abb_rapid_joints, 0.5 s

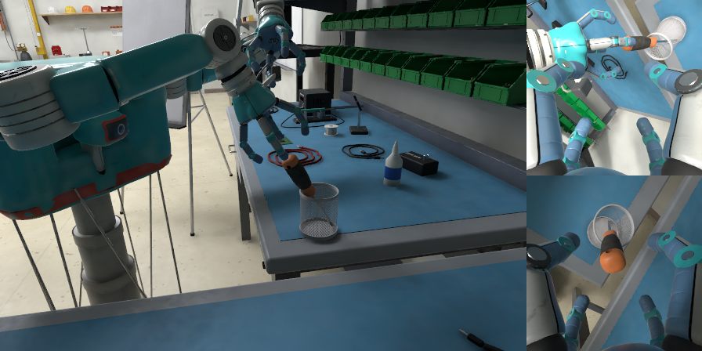R joints 97 10 -60 68 -109 77 -50, 515 147 208, 37 35 -86, 62 -78 -5, 89, tips 0 -51 123, 51 0 123, 0 51 123, -51 0 123. L joints 67 87 -29 118 -71 67 -162, 443 250 336, 48 -55 -69, -60 36 -71, 80, tips 0 47 123, 46 0 123, 0 -46 123, -46 0 123. Torso joints 448. Camera 874 -383 411, -56 73 -39, 80 59 -4
T_ROB_R: MoveAbsJ [97.1,9.5,-59.9,68.4,-108.9,77.3,-49.6], vmax, fine, tool0;
T_ROB_R: g_MoveTo 89.0;
T_ROB_R: Set_thumb [0.0,-51.5,123.0];
T_ROB_R: Set_index [50.6,0.0,123.3];
T_ROB_R: Set_middle [0.0,50.9,123.1];
T_ROB_R: Set_ring [-50.7,0.0,123.2];
T_ROB_L: MoveAbsJ [66.8,86.8,-28.8,118.0,-70.6,67.4,-162.1], vmax, fine, tool0;
T_ROB_L: g_MoveTo 79.6;
T_ROB_L: Set_thumb [0.0,46.7,123.0];
T_ROB_L: Set_index [45.9,0.0,122.7];
T_ROB_L: Set_middle [0.0,-46.2,122.9];
T_ROB_L: Set_ring [-46.5,0.0,123.0];
Set_torso [448.3];

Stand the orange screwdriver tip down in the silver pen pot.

T_ROB_R: MoveAbsJ [97.7,18.7,-56.7,85.6,-105.5,84.4,-41.6], vmax, fine, tool0;
T_ROB_R: g_MoveTo 90.2;
T_ROB_R: Set_thumb [0.0,-52.0,123.0];
T_ROB_R: Set_index [51.4,0.0,123.2];
T_ROB_R: Set_middle [0.0,51.7,123.0];
T_ROB_R: Set_ring [-51.5,0.0,123.1];
T_ROB_L: g_MoveTo 79.7;
T_ROB_L: Set_thumb [0.0,46.0,123.0];
T_ROB_L: Set_index [46.4,0.0,122.5];
T_ROB_L: Set_middle [0.0,-46.3,122.7];
T_ROB_L: Set_ring [-46.3,0.0,123.0];
